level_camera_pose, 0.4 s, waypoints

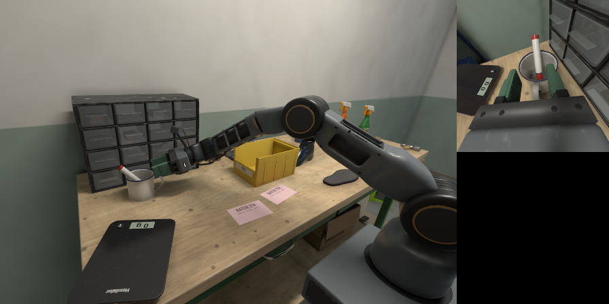R -217 314 613, -91 26 -34, -35 0 94, 47. Camera 1317, 2 38 93, 100 -5 0
R446579403409526466465500594047

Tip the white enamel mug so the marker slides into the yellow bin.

R447580403409526466465500594047
